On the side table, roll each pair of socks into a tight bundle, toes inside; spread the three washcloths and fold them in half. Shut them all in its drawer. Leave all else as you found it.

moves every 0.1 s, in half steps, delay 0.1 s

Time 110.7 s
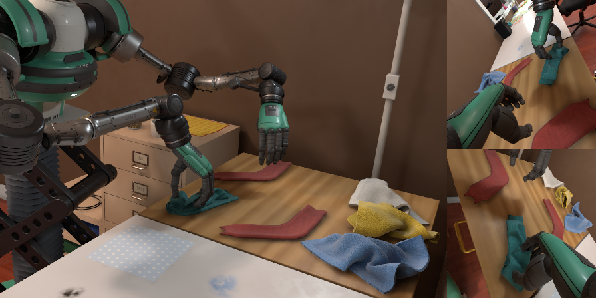C520 R485618493478597499597522507032t515523624i521570625m504570625r487571622l472573609e416565428 L532604534500600500500500600042t515482624i521425625m504425626r487424622l473422609e471574607

hold
hold
R500500500500500498500t500498500i500503500m500503500r500502500l501503500
R502500500499500496500t500496500i500504500m500504500r500503500l501504500
R504500501501500494500i500504500m500504500r500504500l500504500
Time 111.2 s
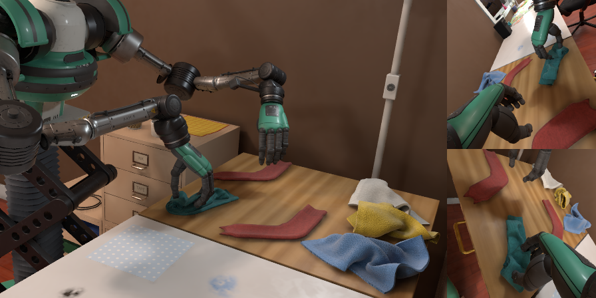C520 R485618493478598499597522507033t515523624i521571625m504571625r487572622l472573610e416565428 L532604534500600500500500600042t515482624i521425625m504425626r487424622l473422609e471574607

R504498501501500494500t500497500m500503500l500503500
R504498501501500494500t500496500i500504500m500504500r500504500l500504500
R504498501501500494500
R504500501501500494500t501496500i500504500m500504500r500504500l500504500
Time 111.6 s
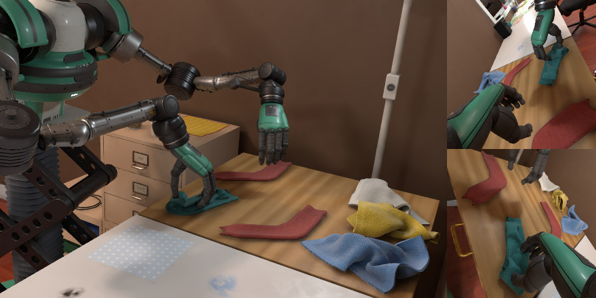C520 R487618493483599499598517507044t514517624i521576625m504577625r487577622l473579610e415566427 L532604534500600500500500600042t515482624i521425625m504425626r487424622l473422609e471574607

R504500501
R504500501501500496500t500496500i500504500m500504500r500504500l500504500
R504498499500500492500i500502500m500502500l500502500
R500496500501500485500i500502500
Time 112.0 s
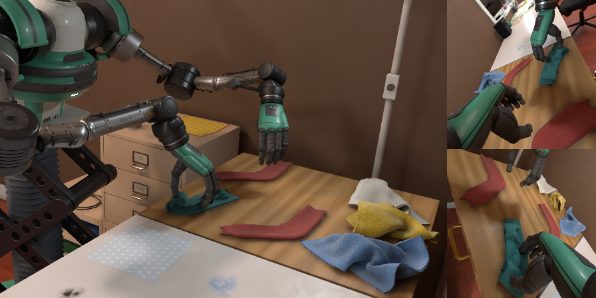C520 R488618493486599499599514507051t515514624i521580625m504580625r487580622l472583610e414566427 L532604534500600500500500600042t515482624i521425625m504425626r487424622l473422609e471574607

R494494499501500477500t500500501r501500500
R492492500503500473500
R492492500503500475500t500503500i500497500m500497500r500497500l500499500
R494494501t501506499m500499500r500494500l500494500
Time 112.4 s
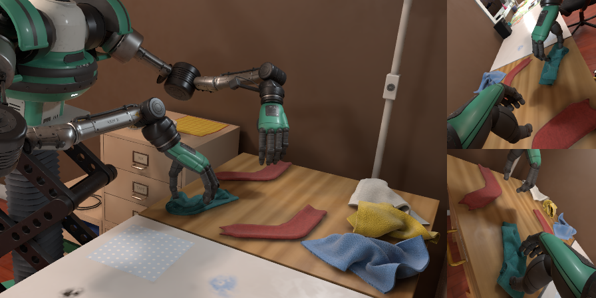C520 R487616493504600500600496507054t515512625i521581625m504581625r488582622l472584610e407567424 L532604534500600500500500600042t515482624i521425625m504425626r487424622l473422609e471574607

R494498501500500498500t501511499i500495500m500498500e499492496
R496502499499500504500t501515498i500492499m500496499r500495500l500495500
R496502499499500504500t500513498m500495499r500496500l500496500
R494502499499500506500t500510498i500493499m500494499r500495500l500495500
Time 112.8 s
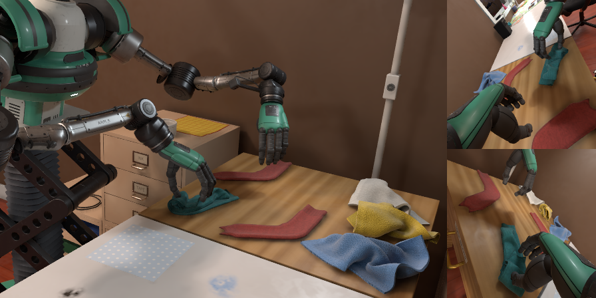C520 R486616493506600500600494507035t516525623i521574624m504577625r488575622l472577610e407565423 L532604534500600500500500600042t515482624i521425625m504425626r487424622l473422609e471573607

R496500499500500508500t500507499i500495500m500495500r500495500l500495500
R500504500500500518500i500495500m500495500r500496500l500496500
R504506499498500529500t500502500r500497500l500497500
R506508501497500535500t500497501i500500501m500499500r500499500l500499500
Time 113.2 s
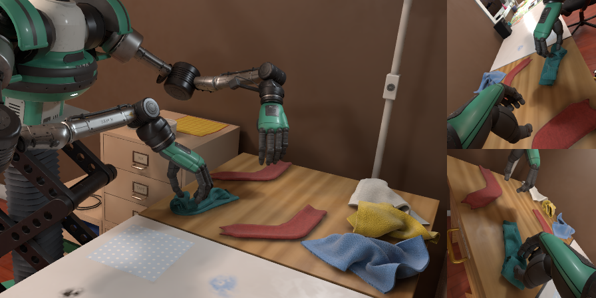C520 R485617493498600500600502507021t516533622i521568624m504571624r488570622l472572610e409565424 L532604534500600500500500600042t515482624i521425625m504425626r487424622l473422609e471573607

R508506500497500533500t499491502i500504501m500502501r500503500l500503500
R504504501496500521500t499488502i500506501m500503501r500505500l500505500
Rt499490502
R498500500500500502500t500494501m500502501
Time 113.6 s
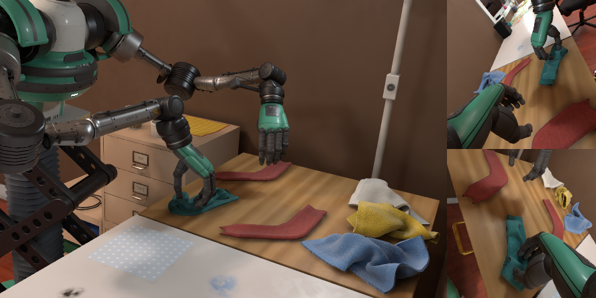C520 R486618493476597498597525506032t515524624i521571625m504572625r488572622l472575610e417565428 L532604534500600500500500600042t515482624i521425625m504425626r487424622l473422609e471573607

hold
Ri500501500m501502500
R500500500
hold
Rm500501500
Rt500501500m499500500
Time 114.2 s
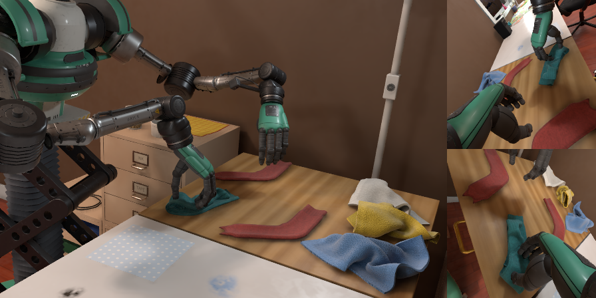C520 R486618493475597498597525507038t515520625i521573625m505574625r488574622l472576610e417565428 L532604534500600500500500600042t515482624i521425625m504425626r487424622l473422609e471573607

R498498500500500498500m499499500
R496498501501500496500t500502500i500498500r500498500l500499500
R496498499500500498500t500504499i500499500r500495500l500495500
R496500499499500504500t500509498i500496499m500498499r500495500
R496500501500500508500t501514497i500494499m500497499r500496500l500496500
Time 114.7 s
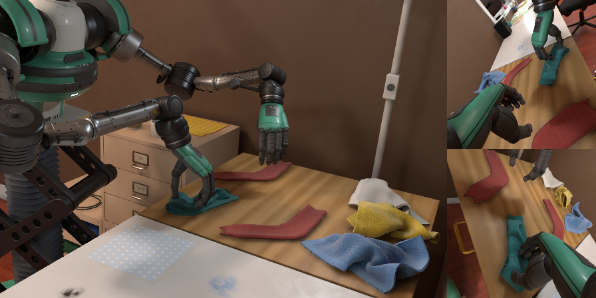C520 R485618493476597498597524507034t515524624i521571625m504573625r488570622l472573610e417565428 L532604534500600500500500600042t515482624i521425625m504425626r487424622l473422609e471573607

R498500500500500508500t501512497i500494499m500497499
R498500498500500508500t501508498i500495499m500497500r500498500l500498500
R498500498500500508500t500505499i500496499m500497500r500498500l500497500
R496500501500500508500m500497500r500498500
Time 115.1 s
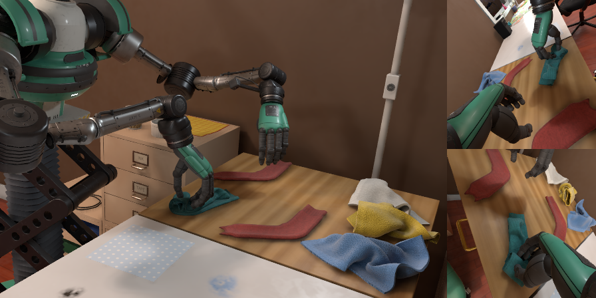C520 R484618493471596498595529507017t516536621i521565624m504570624r488567622l472570610e418565429 L532604534500600500500500600042t515482624i521425625m504425626r487424622l473422609e471573607

R496500501498500509500t500503500i500498500m500497500r500498500l501497500
R496500499498500509500t500503500i500498500r500497500
R498500500500500508500i500498500m500498500l500498500
R498500500500500508500t500503499i500497500m500497500r500497500l500498500
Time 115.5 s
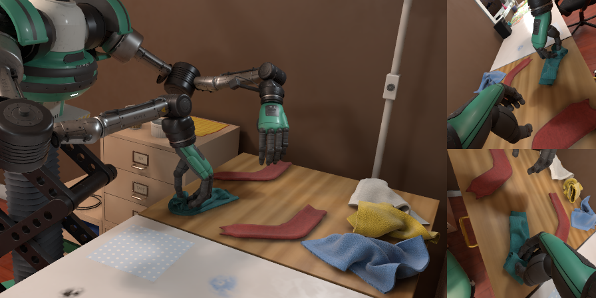C520 R483618493465594497593535506010t516539621i521562624m504567624r488565622l473566610e420565430 L532604534500600500500500600042t515482624i521425625m504425626r487424622l473422609e471573607

R498500498500500508500t500503499l500497500
R496500499500500508500i499497500m500497500r500498500
R496498501500500508500t500503500r500498500
Ri500497500m500498500l500498500
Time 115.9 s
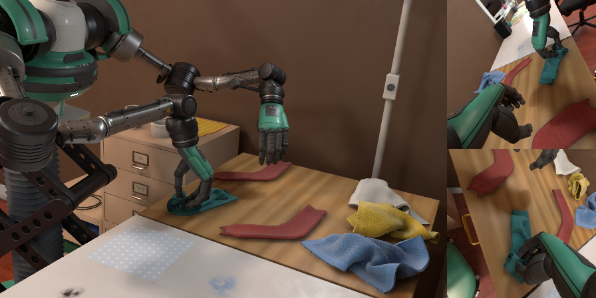C520 R483618493459591497591541506006t516541621i521560624m504564624r488562622l473563610e421565431 L532604534500600500500500600042t515482624i521425625m504425626r487424622l473422609e471573607

R500500500t500504499i500497499m500498500r500498500
Rt501505499i500496499m500498500r500498500l500498500
Ri500496499m500498500r500498500l500498500
Rr500498500
R500498500499500504500m500498500
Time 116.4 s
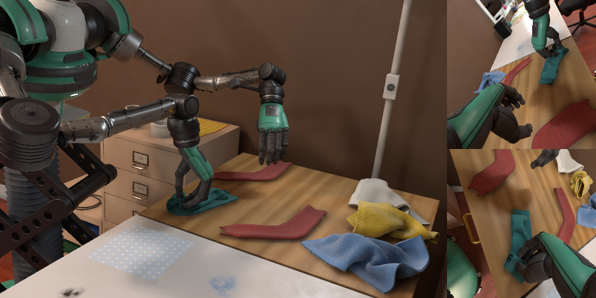C520 R482618493457590497590543506003t516542622i521559624m504561624r488558622l472560610e422565431 L532604534500600500500500600042t515482624i521425625m504425626r487424622l473422609e471573607

R500498500498500511500t500499500i500498500m500499500r500501500l500501500
R502498500497500517500t499492502i500502501m500501501r500505500l500504500
R504498499498500521500t499489503i500503501m500503501r500506500l500505500
R504498499498500521500t499488502i500505500m500504500r500506500l500506500
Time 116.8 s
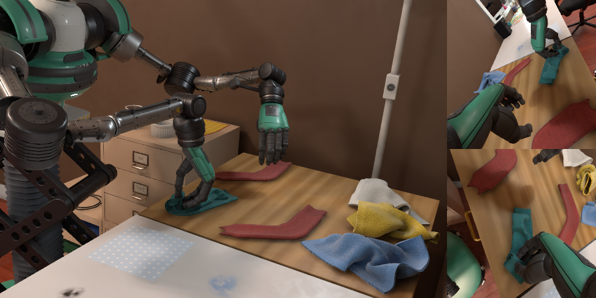C520 R482618493449586496586551506008t515538623i521560625m504561625r488561622l472562610e424565433 L532604534500600500500500600042t515482624i521425625m504425626r487424622l473422609e471573607

R502498498498500521500t500493501i500504500m500503500r500503500
R502498498498500521500t500496500i500503500m500502500r500502500
R502498500498500521500m500502500r500502500l500502499
R500498500t500497500i500503500m500504500r500504500l500503499
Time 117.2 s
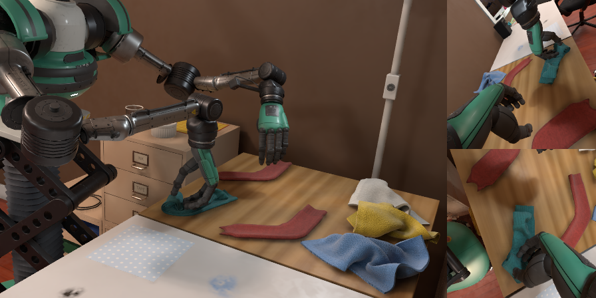C520 R482617492436577496577564505021t515529624i521564625m504564625r488565622l472567610e430565437 L532604534500600500500500600042t515482624i521425625m504425626r487424622l473422609e471573607

R494498499500500492500i500503500m500503500r500503500l500503500e491494486
R489498498501500475500t500496500i500504500m500504500r500503500l500504500
R485500499504500469500i500503500r500503500
R485500499504500469500t500496500i500504500m500504500r500503500l500503500
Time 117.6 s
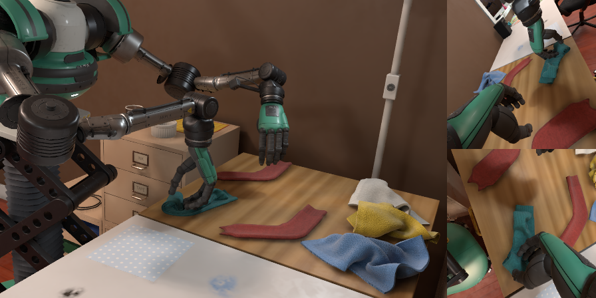C520 R481617492443582496582558505028t515525624i521568625m504568625r488569622l472571609e428564436 L532604534500600500500500600042t515482624i521425625m504425626r487424622l473422609e471574607

R485500499504500469500t500497500i500504500m500504500r500503500l500503500
R485500499504500469500t500496500i500504500m500505500r500503500l500504500
R485500499502500469500t500496500i500504500m500505501r500504500l500504500
R488502500502500469500m501505501
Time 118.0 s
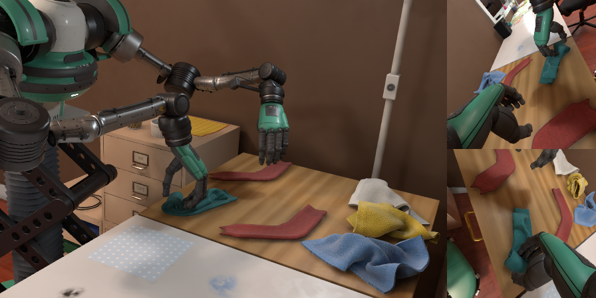C520 R479617492467594497594534506038t515521624i521573625m504574625r488574622l472576609e416564427 L532604534500600500500500600042t515482624i521425625m504425626r487424622l473422609e471574607

R490504500504500471500i500501500
R492506500504500471500m500501500
R494506499502500469500
R494508499502500469500
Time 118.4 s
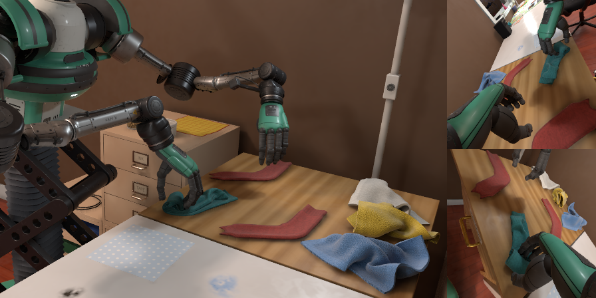C520 R478619492489599499599511507041t515519624i521574625m504576625r488575622l472577609e407565423 L532604534500600500500500600042t515482624i521425625m504425626r487424622l473422609e471574607

R494508501504500469500
R492508502504500469500m500499500r500499500
R492508500504500469500
R494506499503500473500t500503500i500498500m500496500r500497500l500497500
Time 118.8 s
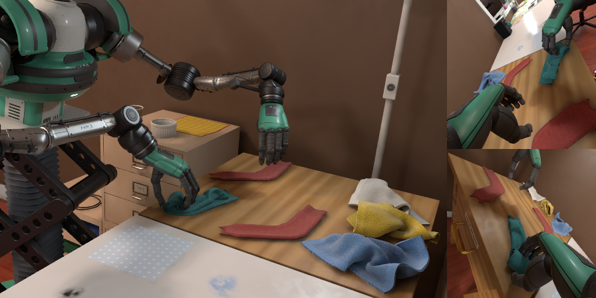C520 R478620492512599501599488507041t515519624i521574625m504575625r488575622l472577609e398566421 L532604534500600500500500600042t515482624i521425625m504425626r487424622l473422609e471574607

R498504500501500484500t501505500m500499500r500495500l500495500
R504504501500500492500t501510499i500496500m500498500l500495500
R506504499501500496500t502514497i500494499m500497499r500496500l500496500
R506504499501500496500t501514497i500493499m500496499r500497500l500497500
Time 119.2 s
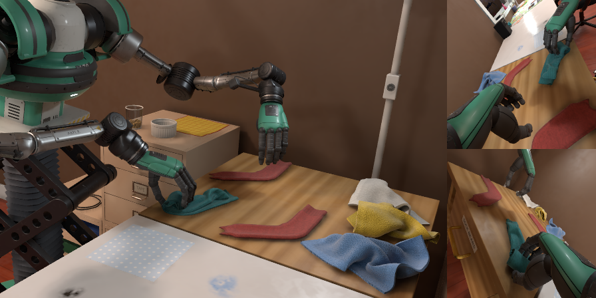C520 R478621492521598502597479507028t515528623i521570625m504572625r488570622l472572609e395566420 L532604534500600500500500600042t515482624i521425625m504425626r487424622l473422609e471574607

R506502499499500494500t501510498i500494499m500496499r500497500l501496500e502498500
R504500501499500494500i500495500m500496500r500497500
R504498501501500494500t500504500r500497500l500497500
R504500501t500504499i500496499m500496500r500496500l500497500
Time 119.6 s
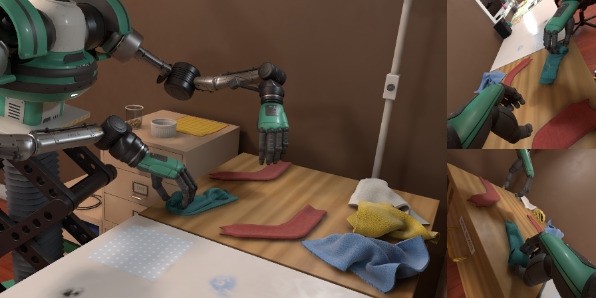C520 R479621492525597502597475507014t516537622i521564625m504568624r488566622l473568609e395566421 L532604534500600500500500600042t515482624i521425625m504425626r487424622l473422609e471574607

R506498499501500504500t500505499i500496499m500496500r500496500l500496500
R506496499500500508500i500495499r500496500l500496500
R506496501498500511500t500504499m500497500
R506498501499502515500t501505498i499496499r500498500l500498500
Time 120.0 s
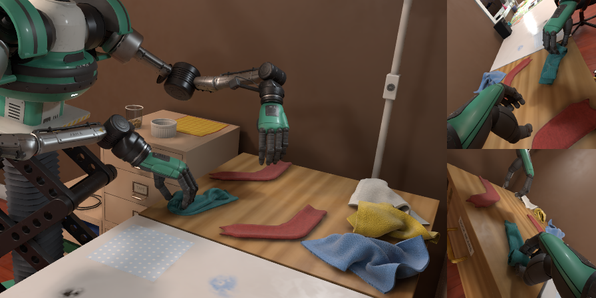C520 R480621492521598502598479507009t516539622i521561624m504564625r488561622l472563609e397566421 L532604534500600500500500600042t515482624i521425625m504425626r487424622l473422609e471574607

R506496501498502519500i499496499m500497499r500498500l500498500
R506496499497500525500
R506494501497498527500t501505499
R506496501497500527500i500496499
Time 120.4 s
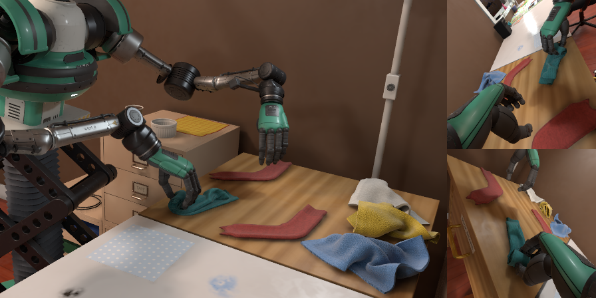C520 R481620492504600500600496507008t516539622i520561624m504563624r488560622l472561609e403565422 L532604534500600500500500600042t515482624i521425625m504425626r487424622l473422609e471574607

R504496501497500525500
R504496499498500521500t501506498i500495499m500498500r500499500l500499500
R502496500499500513500
hold
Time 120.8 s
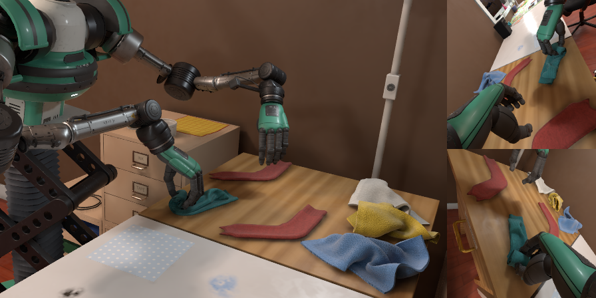C520 R481619492489599499599511507008t516539622i521560624m504562624r488559622l472561609e409565424 L532604534500600500500500600042t515482624i521425625m504425626r487424622l473422609e471574607

Rt500505499
Rt500504499i500496499r500499500
Ri500497500l500499500
Rt500502500i500498500
R502500500499498506500t500501500i500498500m500499500r500499500
R506500501497494515500t500500501l500499500
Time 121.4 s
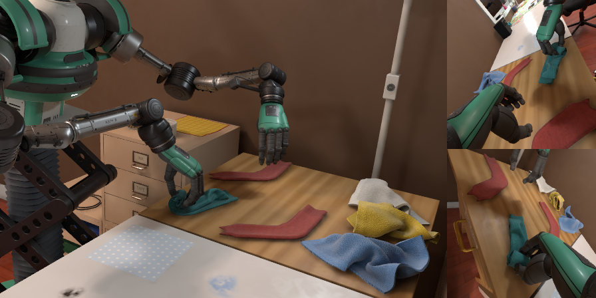C520 R481619492488599499599512507009t515537623i521561625m504562624r488558622l472560609e409565424 L532604534500600500500500600042t515482624i521425625m504425626r487424622l473422609e471574607

R511496504494490520500t500499500i500499499r500499500
R511496504493488524500i500499500r500499500l500499500
R511496504493488524500e543490520
R511496504495490524500t500499500i500500501r500502500l500502500
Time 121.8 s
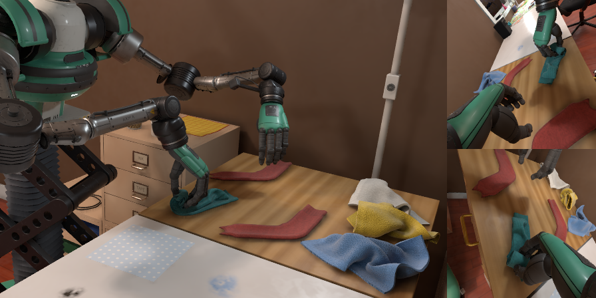C520 R483619493473596493595528514011t515535624i521560625m504561625r488557622l472559609e416565427 L532604534500600500500500600042t515482624i521425625m504425626r487424622l473422609e471574607

R511498504495490524500t500498501i500501500m500500501r500505500l500505500
R509498504495488524500t500497501m500501501l500505500
R509496504492488522500i500501500
R509498502492490522500
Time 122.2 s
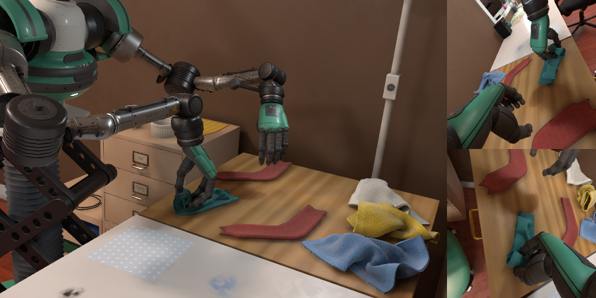C520 R484618493457589487587545520014t515532625i521561625m504562625r488561622l472563609e424563432 L532604534500600500500500600042t515482624i521425625m504425626r487424622l473422609e471573607

R511498502493490524500
R511498504495488524500
R511496504494488522500
R509498504492490522500
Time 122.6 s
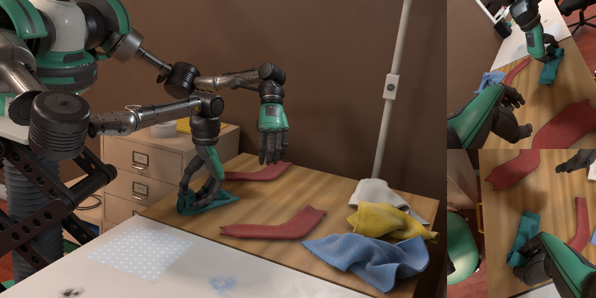C520 R486617494444580479576560525015t515532625i521562626m504562625r488562622l472564609e432562439 L532604534500600500500500600042t515482624i521425625m504425626r487424622l473422609e471573607

R509498504492490522500t500501500m500499500
R509498504495488524500
R507498503495492517500
R502498502498496509500
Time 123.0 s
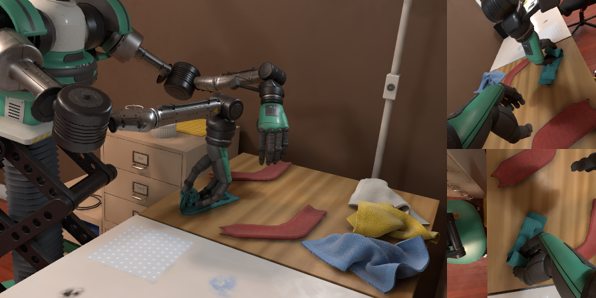C520 R488617494432568470562574527015t515532625i521562626m504561625r488562622l472564609e441561449 L532604534500600500500500600042t515482624i521425625m504425626r487424622l473422609e471573607

hold
hold
hold
hold
hold
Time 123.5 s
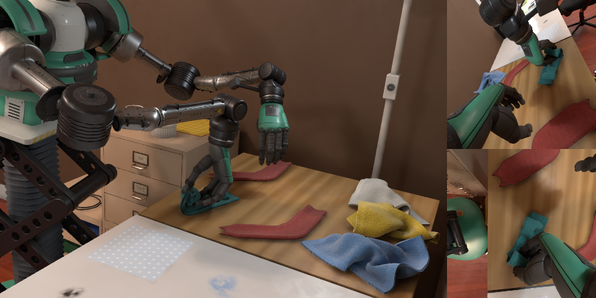C520 R488616494432567470561574528014t515532625i521562626m504561625r488562622l472564609e441561449 L532604534500600500500500600042t515482624i521425625m504425626r487424622l473422609e471573607

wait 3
R502500500501500496500t500499500m500501500r500501499l501501500
R502498502504500489500i500501500m500502500r500502500l501502500
R502496502506500489500r500502500
R502496502506500489500t500499500i500502500
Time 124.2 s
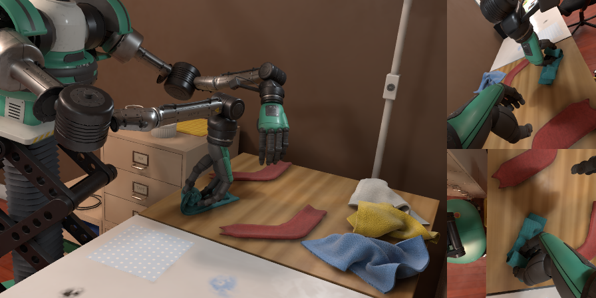C520 R488616495436571471565570529017t515531625i521562626m504563625r488563622l473565609e440561447 L532604534500600500500500600042t515482624i521425625m504425626r487424622l473422609e471573607

R504496501506500489500m500501500r500501500l500501500
R502496502506500489500t500498500m500501500r500501500l500501500
R502496502506500489500i500501500m500501500r500501500l500501500
R502498502504500489500m500501500r500501500l500502500
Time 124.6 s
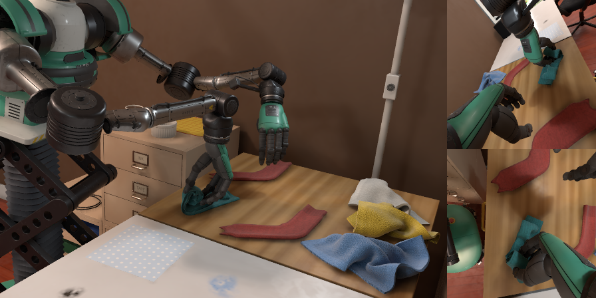C520 R489616495442578474571563532020t515529625i521564626m504564626r488565622l473566609e437562444 L532604534500600500500500600042t515482624i521425625m504425626r487424622l473422609e471573607

R502498502505500487500t500498500i500502500m500502500r500502500
R502498502507500486500
R502500500507500484500t500498500i500502500m500502500r500502500l500502500
R502500502507500484500
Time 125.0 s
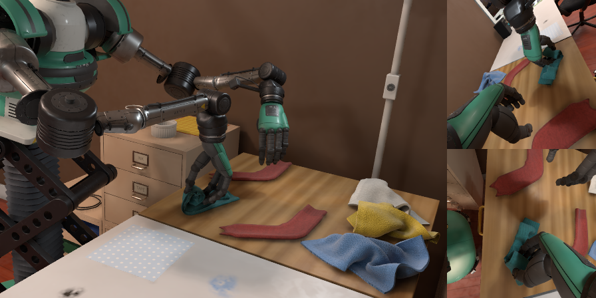C520 R490616495450583477576555534023t515528625i521566626m504566626r488566622l473568609e435562441 L532604534500600500500500600042t515482624i521425625m504425626r487424622l473422609e471573607

R502500502507500486500t500498500i500502500m500502500r500502500l500502500e484498481
R502500502507500486500
R500498502507500484500t500498500i500502500m500502500r500502500l500502500
R500498502507500484500
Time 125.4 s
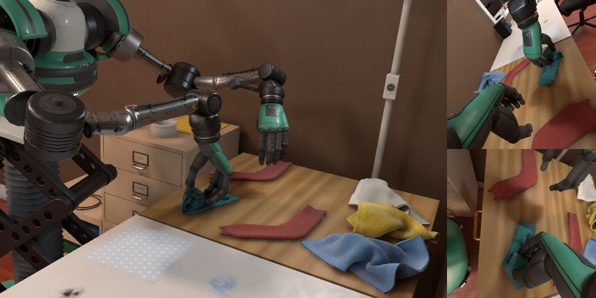C520 R491616496459590482582544537027t515526625i521568626m504568626r488568622l473570609e431562437 L532604534500600500500500600042t515482624i521425625m504425626r487424622l473422609e471574607

R502500502507500484500t500498500i500502500m500502500r500502500l500503500
R502500502507500486500i500501500l500501500
R502500502507500486500t500498500i500502500m500502500r500502500l500502500
R500500500507500486500
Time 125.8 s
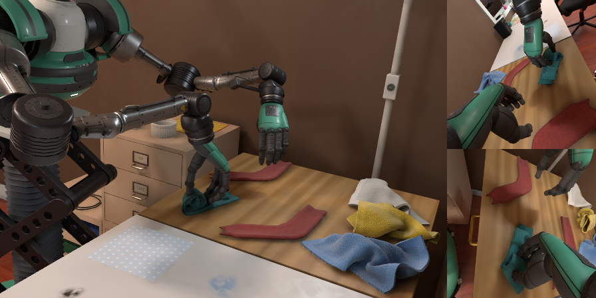C520 R492616496470594486586533539031t515524625i521570626m504570626r488570622l473572609e427563434 L532604534500600500500500600042t515482624i521425625m504425626r487424622l473422609e471574607

R500498500504500491500
hold
hold
hold
R500500500
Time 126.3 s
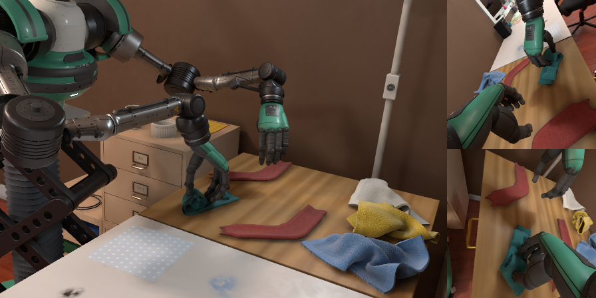C520 R492616497475596489588528539033t515523625i521571626m504571626r488571622l473573609e424564432 L532604534500600500500500600042t515482624i521425625m504425626r487424622l473422609e471574607

hold
R498498498506500489500
R496494499511500475500
R491492498514500470500
R491492498514500468500
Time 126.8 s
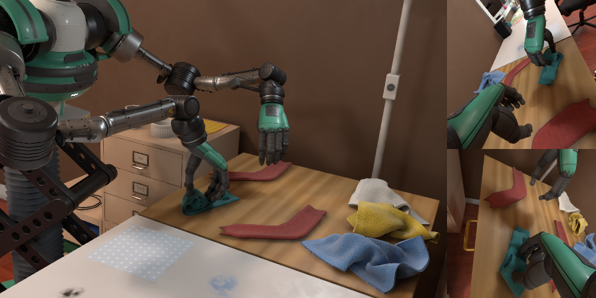C520 R493616496486599494590515540033t515523625i521571626m504571626r488572622l473573609e417564428 L532604534500600500500500600042t515482624i521425625m504425626r487424622l473422609e471574607

R493492497514500468500
R493494497516500468500
R493494497516500468500
R493494497514500470500t500502500i500498500m500498500r500498500l500498500
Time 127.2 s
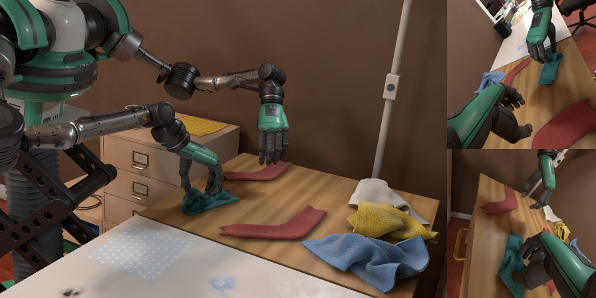C520 R492614496510599504591489541033t515523625i521571626m504571626r488572622l473573609e405565423 L532604534500600500500500600042t515482624i521425625m504425626r487424622l473422609e471574607

R491496498513500475500
R489500498510500480500t500503500i500497500m500498500r500498500
R491500498508500482500t500504499r500494500l500494500
R493500495508500482500t501509498i500495499m500498499r500493500l500493500
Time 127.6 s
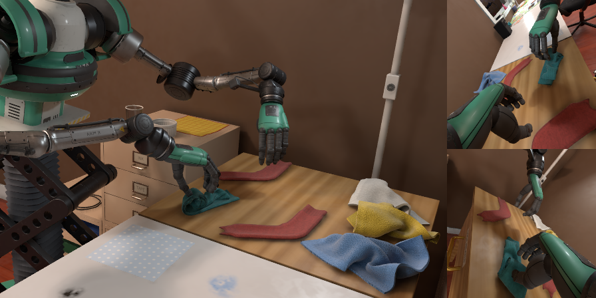C520 R491613496526596512587471539029t515525625i521569626m504569626r488570622l473572609e398566421 L532604534500600500500500600042t515482624i521425625m504425626r487424622l473422609e471574607

R491500496508500482500t500503500i500496500m500496500r500497500l500497500
R491500496509500484500t500502500i500498500m500499500r500497500l500497500
R491500498509500484500t500498501m500499500r500499500l500499500
R493500497507500484500t500502500i500497500m500495500r500498500l500498500
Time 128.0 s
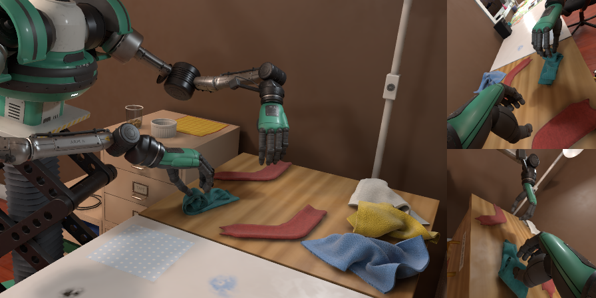C520 R490613495540590518582456537021t515530624i521565626m504566625r488564622l472565609e389568420 L532604534500600500500500600042t515482624i521425625m504425626r487424622l473422609e471574607

R498502498500500500500t500503499i500497499m500498499r500496500l500496500e501494496
R502502500490502519500t500501500i500498500m500499500r500499500l500499500
R506500501486502530500m500499500r500498500l500498500
R505502503485500534500t500504499i500498500m500498500r500497500l500497500
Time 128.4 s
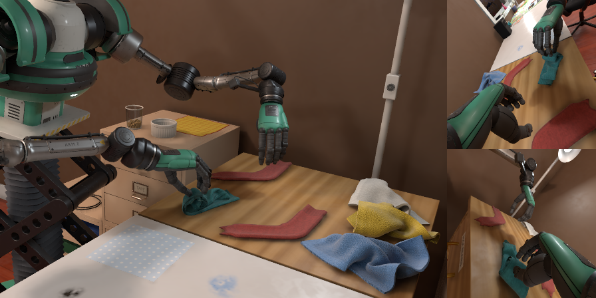C520 R489614495539591517583458537016t515532624i521562625m504564625r488561622l472563609e390566420 L532604534500600500500500600042t515482624i521425625m504425626r487424622l473422609e471574608

R504502501485498534500t500502500i500498500m500497500r500500499l501500500
R503502504485498534500t500503500m500499500r500497500l500497500
R505502503485500534500t501507498i500496498m500499499r500498500
R505502503485500534500t501513496i500492498m500497499r500497500l500497500
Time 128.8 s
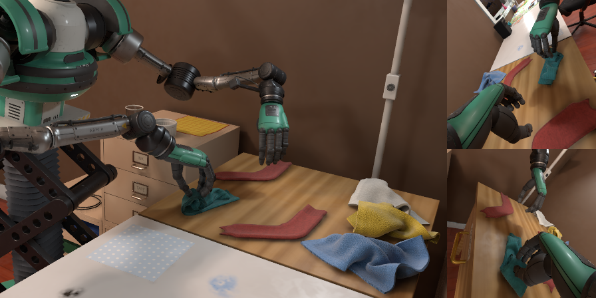C520 R489615495512599505591487540012t515534624i521560625m504562625r488559622l472560609e405563422 L532604534501600500500500600042t515482624i521425625m504425626r487424622l473422609e471574607

R506502501484500532500r500498500l500498500
R506504501484500532500
R505504503484500532500t501506498m500498499r500498500l500499500
R505502503484500532500i499495498l500499500e559490530
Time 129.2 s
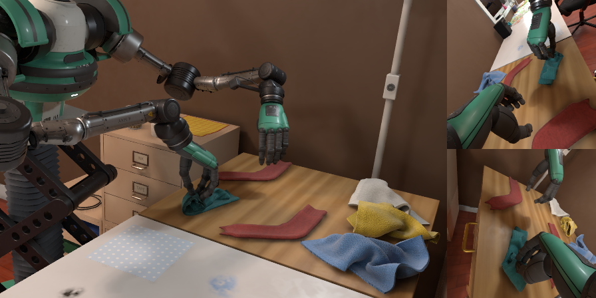C520 R490616495490599496591511541001t516542622i521556625m504559624r488556622l472558609e414563425 L532604534501600500500500600042t515482624i521425625m504425626r487424622l473422609e471574607

R504500501486500530500t500503499i499497499m500499500r500500499l501500500
R504498499487500527500t500497501i500501500m500501501r500504500l500504500
R504496497489500525500t500490503i500505501m500504502r500508500l500507500
R504496497488500523500t500489503i500506501m500504501l500507500
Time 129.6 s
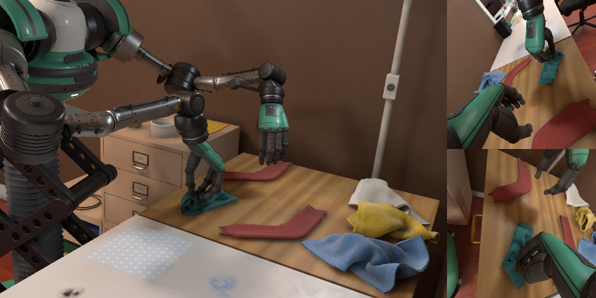C520 R489616495468594486585535538001t515541622i521557625m504558624r488556621l473558609e425561432 L532604534500600500500500600042t515482624i521425625m504425626r487424622l473422609e471574607

R502498498491500516500
R502498500t500497500
hold
hold
